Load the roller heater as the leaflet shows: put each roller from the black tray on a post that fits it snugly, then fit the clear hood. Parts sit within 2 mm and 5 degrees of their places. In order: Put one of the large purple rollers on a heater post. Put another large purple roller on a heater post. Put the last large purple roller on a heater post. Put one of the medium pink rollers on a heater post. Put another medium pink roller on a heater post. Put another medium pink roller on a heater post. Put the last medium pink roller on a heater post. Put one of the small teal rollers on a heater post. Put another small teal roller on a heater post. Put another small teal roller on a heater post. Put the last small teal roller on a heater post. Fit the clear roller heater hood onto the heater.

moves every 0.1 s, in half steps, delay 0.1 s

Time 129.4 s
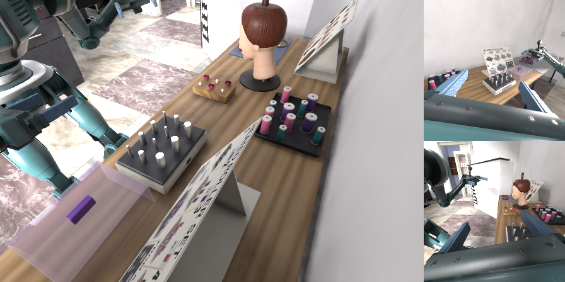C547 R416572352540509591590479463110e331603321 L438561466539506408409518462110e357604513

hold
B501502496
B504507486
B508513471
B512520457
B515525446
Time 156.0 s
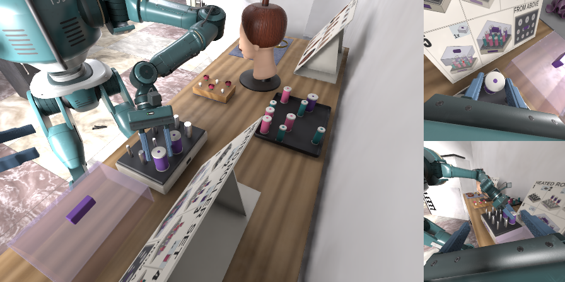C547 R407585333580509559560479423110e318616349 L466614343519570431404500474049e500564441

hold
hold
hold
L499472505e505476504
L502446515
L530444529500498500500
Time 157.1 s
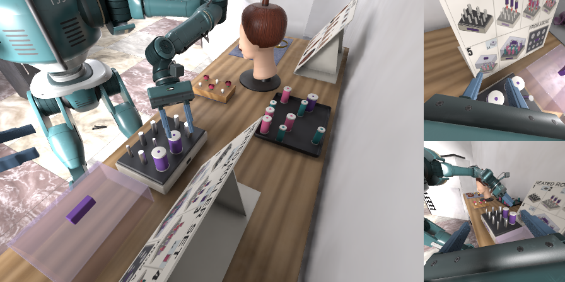C547 R407585333580509559560479423110e318616349 L483603355525570433407500465049e502558459

L595502554500468500500e493494557
L595502554500466500500e492498551
L593500553500464500500e493496543
L591502554502464499500
L588502553502464499500
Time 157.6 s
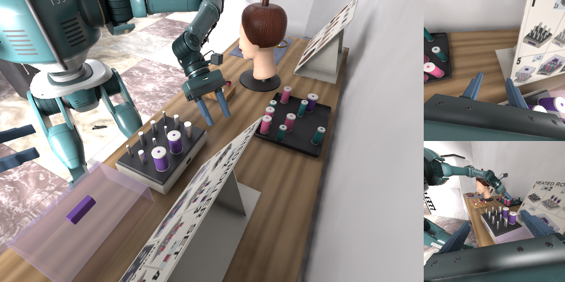C547 R407585333580509559560479423110e318616349 L509603370544570444422499438049e500556474

L588502553500464500500
L585500553500464500500
L584500551500464500500
L582502550500466500500
L583502552500466500500
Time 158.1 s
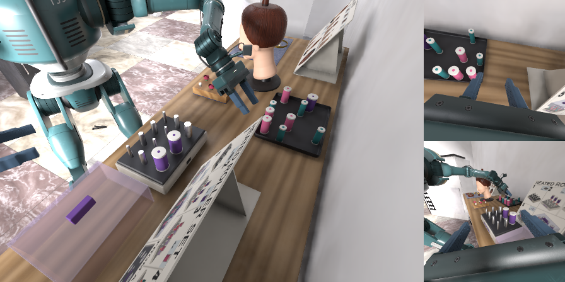C547 R407584333580509559560479423110e318616349 L533603384560570461446499416049e499556480

L584500554500464500500
L584500554500464500500
L586502554502464499500e506494490
L587502556502464499500
L590500557499466498500
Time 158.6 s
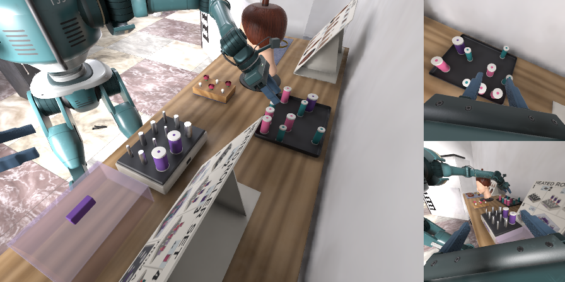C547 R407585333580509559560479423110e318616349 L556604399569571483477499403049e499556480

L591502559500468500500
L590506557500470500500
L590514557500472500500
L584530554502476499500
L576542549501480497500
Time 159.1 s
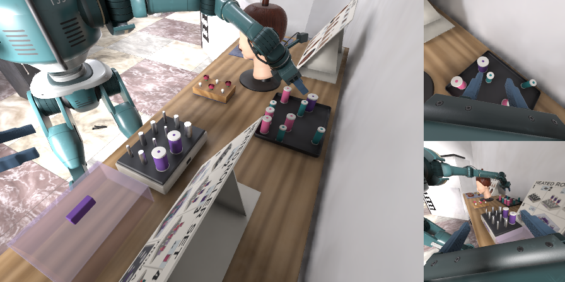C547 R407585333580509559560479423110e318616349 L580606415570571504507499400049e500557475

L554542534
L535532521500498500500
L518518511500500500500
hold
hold
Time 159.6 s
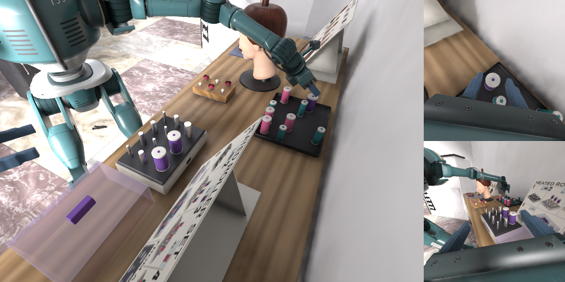C547 R407585333580509559560479423110e318616349 L594615423570571511516499401049e501560468

L500500500
L503504501
L507516500
L513530499
L516542500
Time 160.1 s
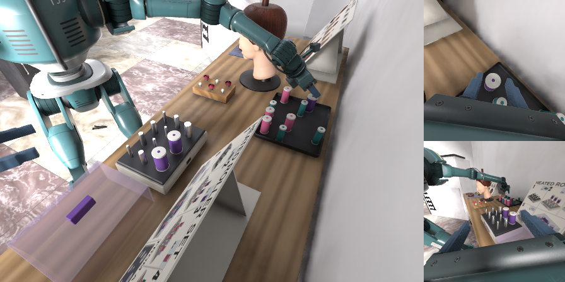C547 R407585333580509559560479423110e318616349 L595617423570571511516499401049e501561467

L514544501500500500493e500512472
L508534502
L504520500
L500512500
hold
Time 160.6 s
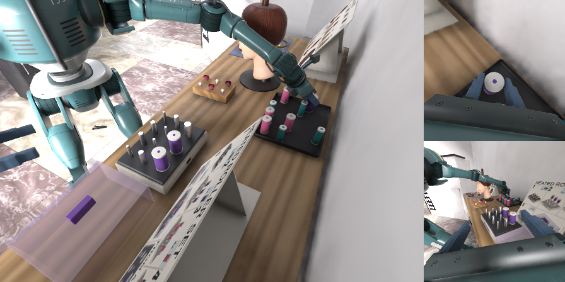C547 R407585333580509559560479423110e318616349 L597626423570571511516499401042e502564461

hold
L500498500500500500488
hold
hold
hold
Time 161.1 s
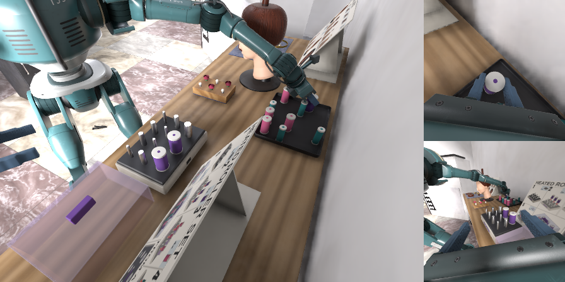C547 R407585333580509559560479423110e318616349 L597626423570571511516499401037e502565461

L500496500500500500492
L500478500
L500454500
L495424499
L487404494
L470400487500504500500
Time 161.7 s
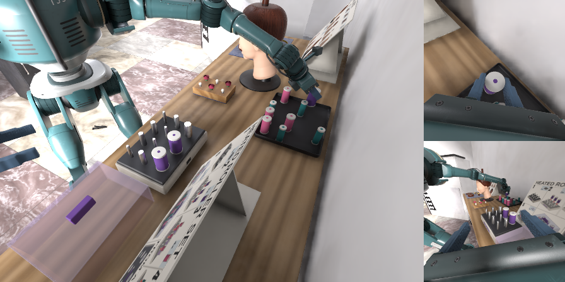C547 R407585333580509559560479423110e318616349 L597617423570571511516499401037e502561464

L450412478500506500500
L428434470500508500500
L411458461500512500500
L403482459500514500500
L399496456501516502500
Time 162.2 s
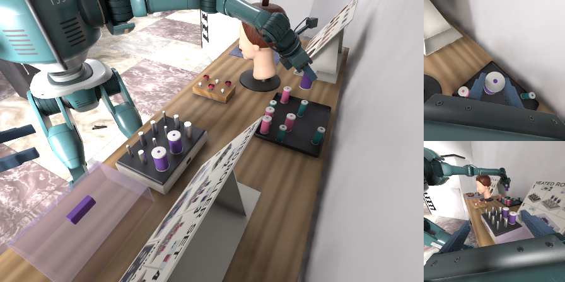C547 R407585333580509559560479423110e318616349 L581596417571570506509499400037e500555476

L395502454501516502500
L395504454500518500500
L395504454500518500500e498496508
L395502454501518502500e502496499
L395502454499518503500e504498491
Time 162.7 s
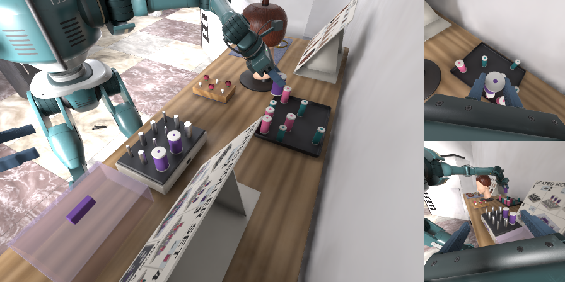C547 R407584333580509559560479423110e318616349 L554595405572570495493499400037e498554482

L396506456499518503500e505500485
L396504456501520502500e509500476
L394504455501520502500e511500466
L396502456500518500500e511498459
L396502456500516500500
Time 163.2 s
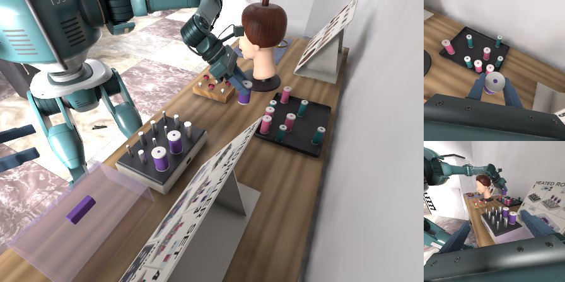C547 R407585333580509559560479423110e318616349 L525595393569570482476500403037e500554477

L396502456501516502500
L398504455501514502500
L396504456498514501500e507500415
L401506460500512500500e502498411
L424506467
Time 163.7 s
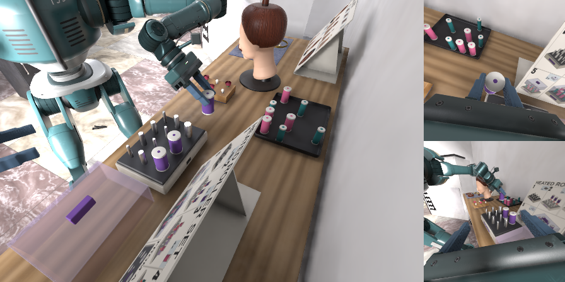C547 R407585333580509559560479423110e318616349 L497595381566570472462499407037e502554459

L445508476500504500500
L472506488
L492502498
hold
L500500500
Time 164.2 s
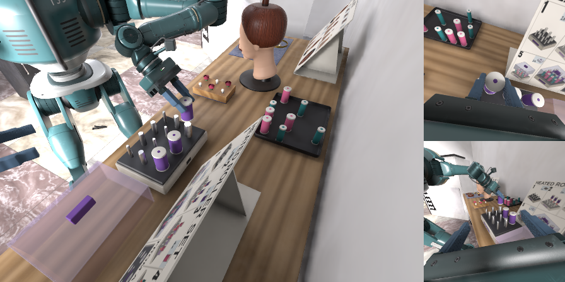C547 R407584333580509559560479423110e318616349 L484597376565570470459500409037e502555446

L500502500
L499512498
L499524498
L500526500
L500520500
L500516500
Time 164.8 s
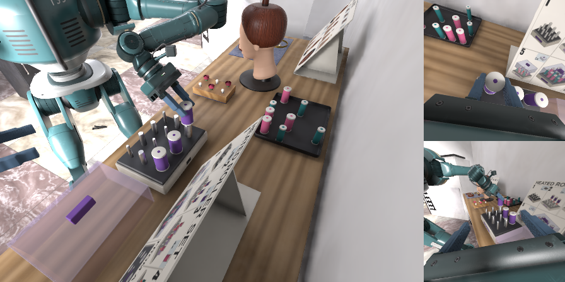C547 R407585333580509559560479423110e318616349 L484601376565570470459500409037e501557445

L500516500
hold
hold
hold
L501516502
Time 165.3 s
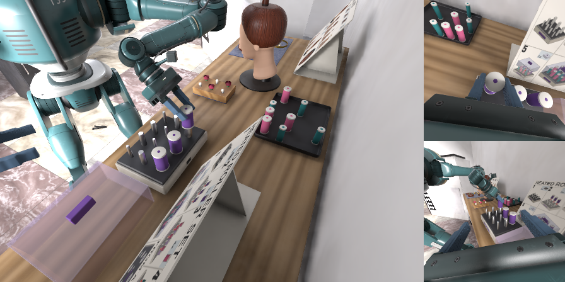C547 R407585333580509559560479423110e318616349 L484604376565570470459500409037e501559445

L501530502
L501540502
L500542500
L500534500
L501522502501500502512
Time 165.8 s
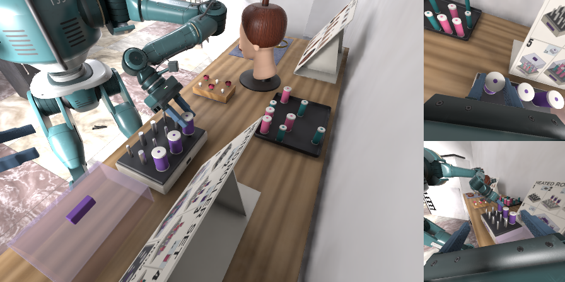C547 R407585333580509559560479423110e318616349 L484612376565570470459499409037e501562445

hold
L500502500
hold
hold
L500500500
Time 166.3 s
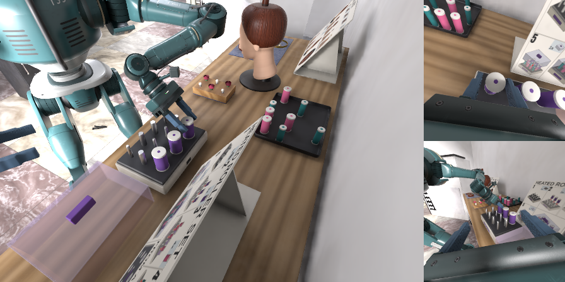C547 R407585333580509559560479423110e318616349 L484614376564570470459499409049e501564445

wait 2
L493472504e499482494
L493446508500500500493
L524444526500498500500
L564460544500494500500
L586478554500488500500
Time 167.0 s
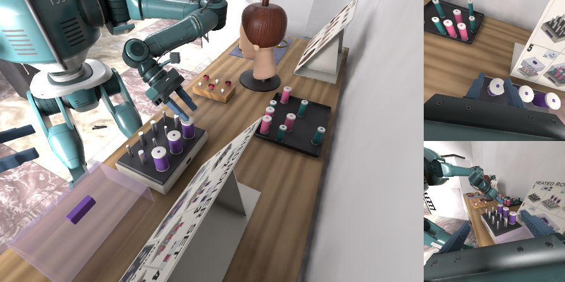C547 R407585333580509559560479423110e318616349 L487605380565570471460499408042e502559449

L591492559500482500500
L592500560500478500500
L592502560500478500500
L594502559500476500500
L592502560501474497500
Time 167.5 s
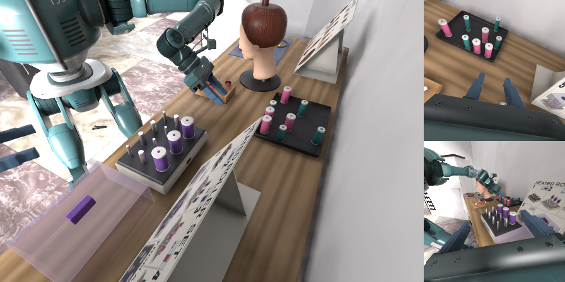C547 R407585333580509559560479423110e318616349 L512603396569571483477499403042e500557474

L592502560501472497500
L592500560500472500500
L593500562500472500500
L590502561500474500500
L590502561500474500500
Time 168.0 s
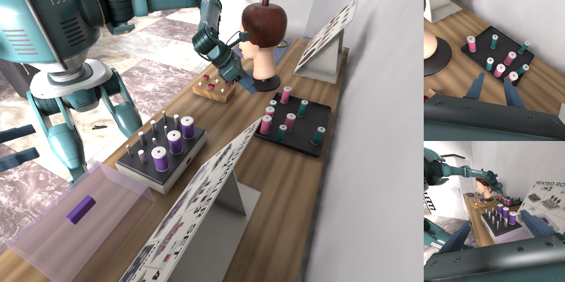C547 R407585333580509559560479423110e318616349 L538604412571571501502499400042e497556486

L590502561500474500500
L590506561500476500500
L589514560499478498500
L585530555501480497500e505498493
L574542550502484499500e508502486
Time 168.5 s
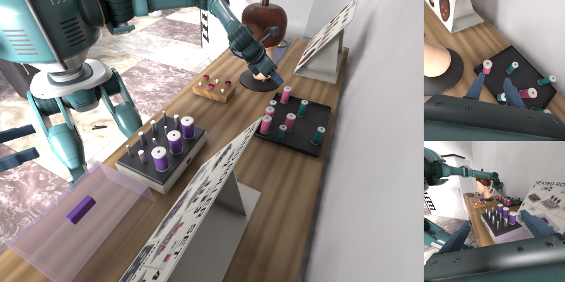C547 R407584333580509559560479423110e318616349 L563606429569571517525499403042e496556488

L555542535500492500500e506502490
L536534523
L518518511
hold
L499502498
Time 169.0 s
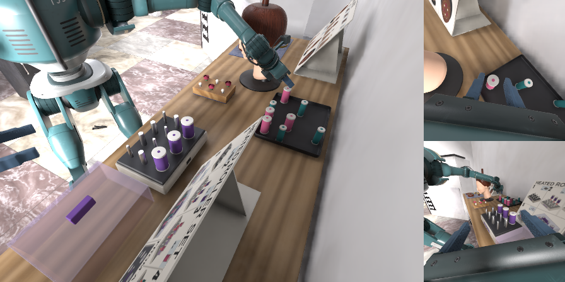C547 R407584333580509559560479423110e318616349 L574615436568571521530499405042e497556486

hold
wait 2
L507516500
L515532503
L516542504
L514542504500500500493
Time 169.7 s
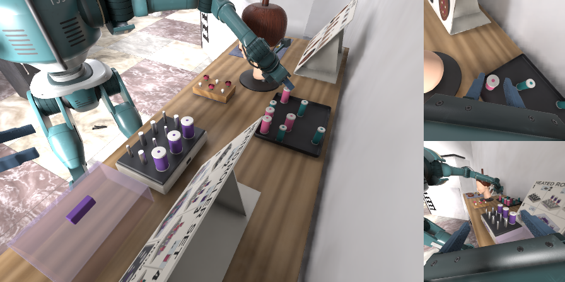C547 R407585333580509559560479423110e318616349 L575618436568571521530499405042e497557484

L509534504
L503524501
L500510500
hold
hold
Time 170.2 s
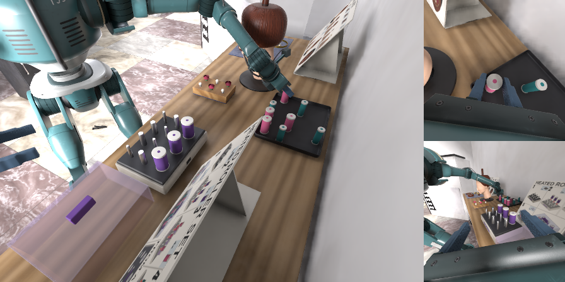C547 R407585333580509559560479423110e318616349 L577626437568571521530499405035e498559481

L500500500500500500487
hold
hold
hold
L500488500
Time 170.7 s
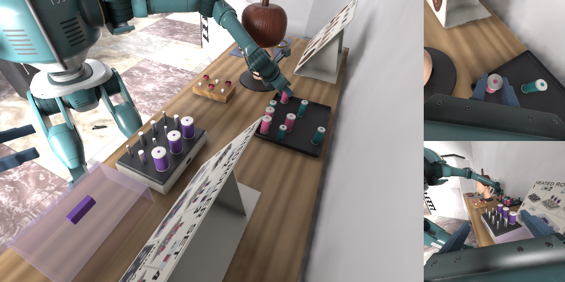C547 R407585333580509559560479423110e318616349 L577626437568571521530499405029e498559482

L500466500500500500492
L496436498
L492408493
L480398486
L464404472500502500500
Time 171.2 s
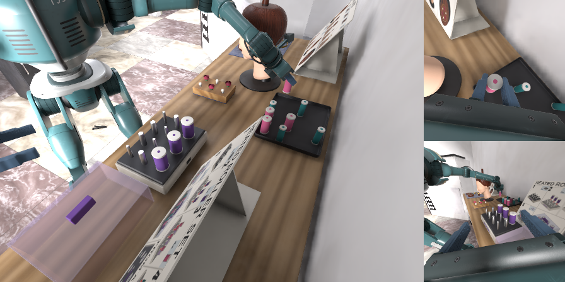C547 R407585333580509559560479423110e318616349 L576610436568571521530499405029e497557485

L444424458502508499500
L427448445502514499500
L416472437500518500500
L411490433500520500500
L407500431501522502500
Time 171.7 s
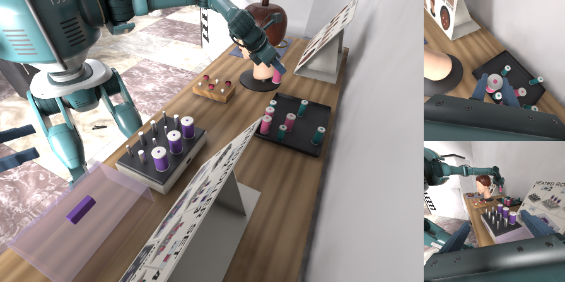C547 R407585333580509559560479423110e318616349 L557595423570570513519499402029e496554488

L407502431499522503500e510496481
Re499498503 L407504431498524501500e509494476
L407504431500526500500e513498467
L406502429501528502500e514502460
L406500429501528502500e515500454
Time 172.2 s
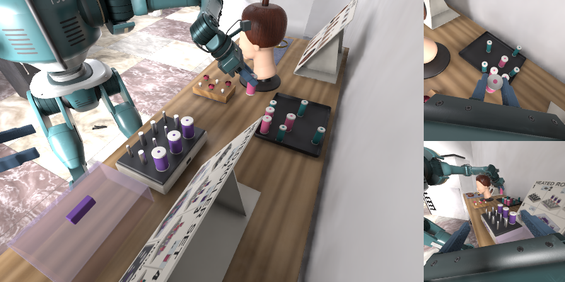C547 R407585333580509559560479423110e318616349 L532595404571570497496500400029e498554482

L407500431500528500500e516498447
L407502431500528500500e515498441
L407502431500528500500e512500433
L407500431499528503500e509500428
L406500432499528503500e505500421
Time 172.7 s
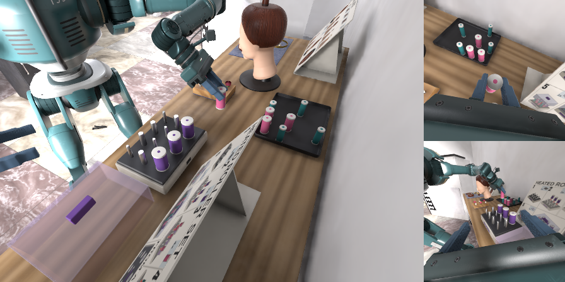C547 R407585333580509559560479423110e318616349 L507595385568570479470500404029e502554467

L406500432500526500500e500496415
L407502431500526500500e496500408
L408500432500524500500e487502408
L407500433500524500500e482502404
L406500432500522500500e475496404
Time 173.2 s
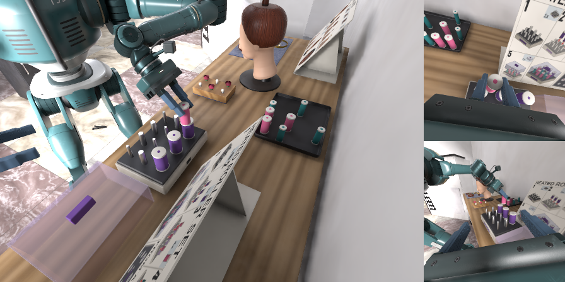C547 R407585333580509559560479423110e318616349 L481595367561570463448500414029e501554443

L406502432498520501500
L409504434498518501500
L419508443500514500500e460500417
L438508455500508500500e463482436
L462506473e475478461
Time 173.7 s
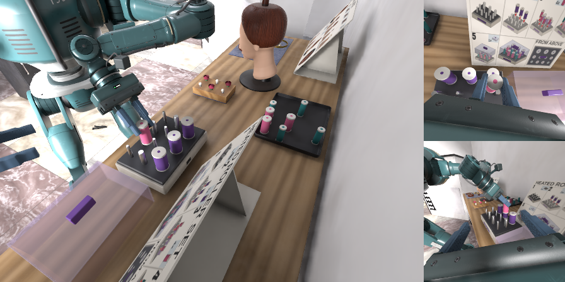C547 R407584333580509559560479423110e318616349 L457596350554570454436500423029e492554417

L485502490
hold
L500498500
hold
L500508500
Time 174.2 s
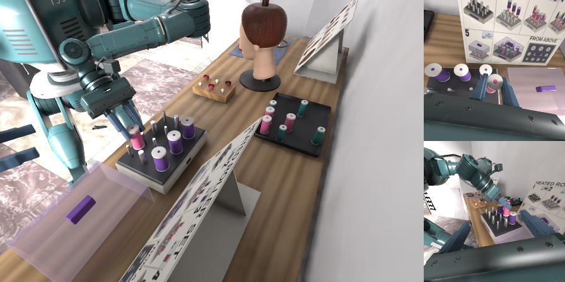C547 R407584333580509559560479423110e318616349 L454596347554570454435500424029e488551412

L502520499
L502524499
L502522499
L500520500
L500518500
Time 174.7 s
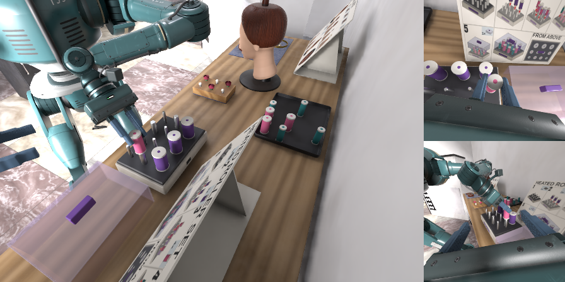C547 R407585333580509559560479423110e318616349 L454601347554570454435500424029e488553412

L500512500
L500506500
hold
hold
L500514500
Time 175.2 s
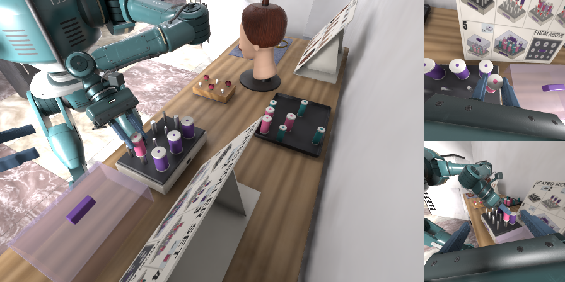C547 R407585333580509559560479423110e318616349 L454604347554570454435499424029e488555412

L502530499
L502540499
L501542502
L501534502
L500522500500500500513
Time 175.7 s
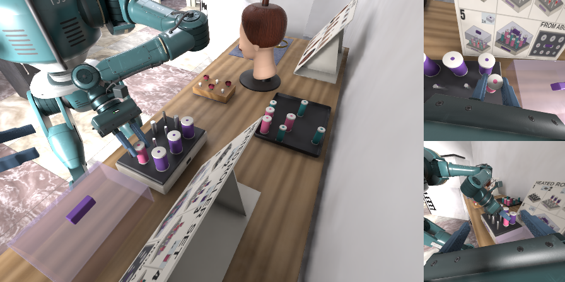C547 R407585333580509559560479423110e318616349 L454612347554570454435499424029e488559412

L500510500
hold
hold
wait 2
L496472505
L497446511e504466502
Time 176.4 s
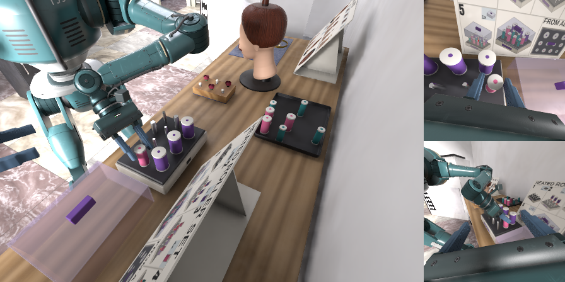C547 R407585333580509559560479423110e318616349 L454614347554570454435499424042e487561412

L529444527
L568458542501496502500
L590478552501494502500
L595494557501492502500
L597502557504492502500e537494610
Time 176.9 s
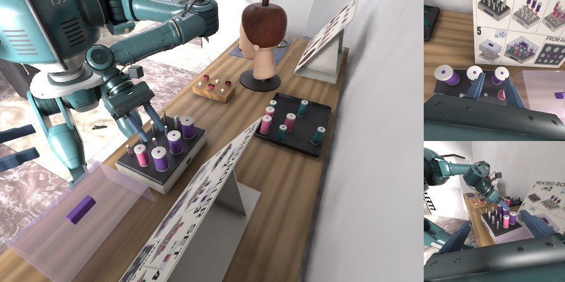C547 R407584333580509559560479423110e318616349 L466603355554571455437499422042e496554425

L597502557504490502500e529492610
L597502557501488502500e518494607
L597504557501488502500e510498607
L597502557502488503500e501500598
L597502557502488503500e495500595
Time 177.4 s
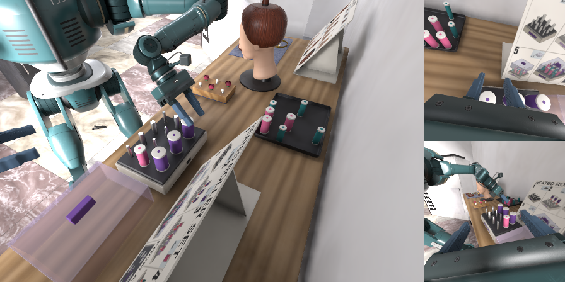C547 R407585333580509559560479423110e318616349 L493604371557573461444499417042e502553455

L597502557502488503500e490500587
L596502556504488502500
L598502559504488502500
L598504559502490503500
L596506556501490502500
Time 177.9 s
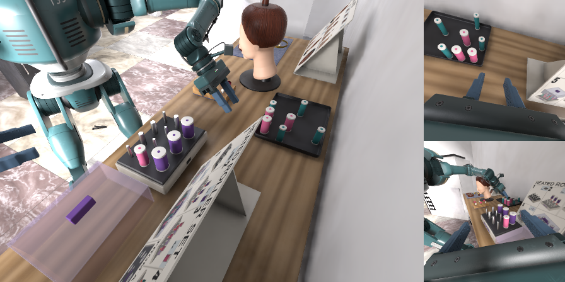C547 R407584333580509559560479423110e318616349 L520604387558576470454500411042e500553477

L596512556501490502500
L591528554501492502500
L582542550501492502500
L564544539
L542534525
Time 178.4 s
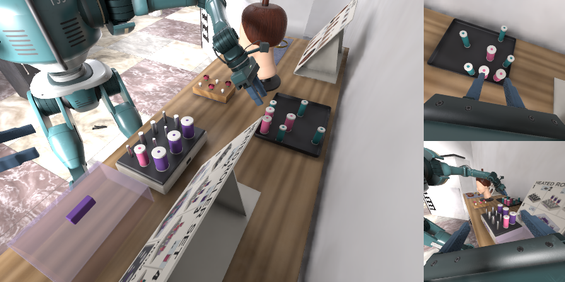C547 R407584333580509559560479423110e318616349 L545610402558577475462499408042e496555488

L519518512
L505506504
hold
hold
L507516496
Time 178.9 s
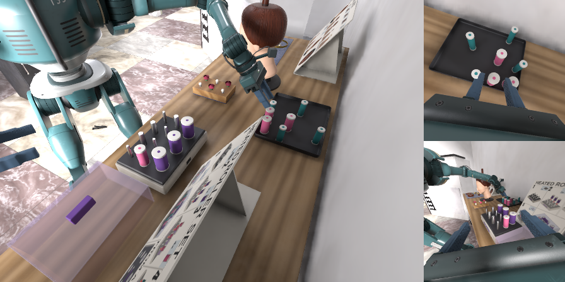C547 R407585333580509559560479423110e318616349 L550615405559577476462500407042e496556489

L514532492
L516542491
L512544493500500500493e510500481
L508536498
L503520498
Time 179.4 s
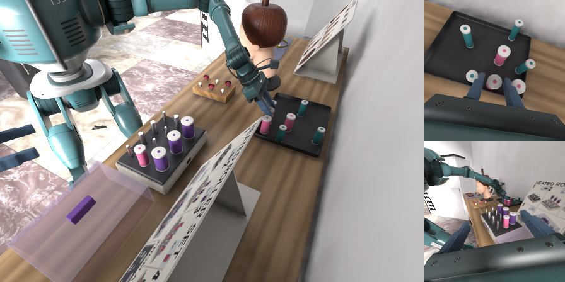C547 R407584333580509559560479423110e318616349 L554624404559577476462500407036e497556484

L500512500
hold
L500500500
L500498500500500500487
hold
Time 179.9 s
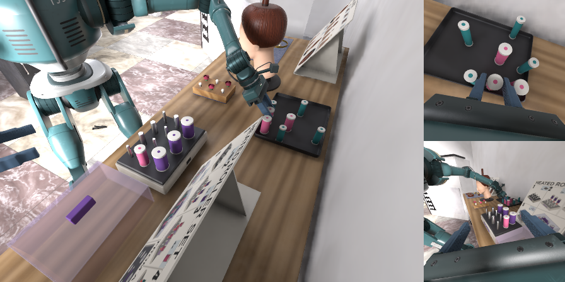C547 R407585333580509559560479423110e318616349 L554626403559577476462500407034e498557483

hold
hold
L500496500500500500491
L500478500
L497452499
L494424497
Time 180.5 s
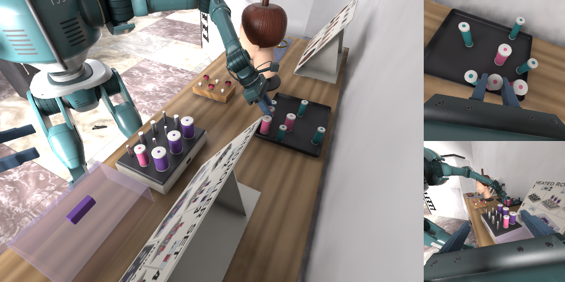C547 R407585333580509559560479423110e318616349 L554624403559577476462500407029e498556484

L487404494
L471402482500502500500
L453410469500504500500
L431434456502506499500
L415458447500508500500
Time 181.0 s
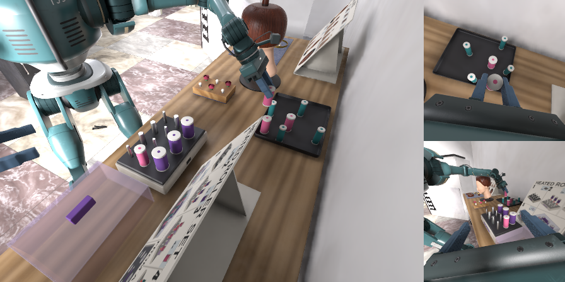C547 R407585333580509559560479423110e318616349 L547601400558577475461499408029e496553487

L407480442500510500500e511488464
L405494442501510502500e514484455
L404500444501510502500
L399502447500510500500
L397500453500510500500
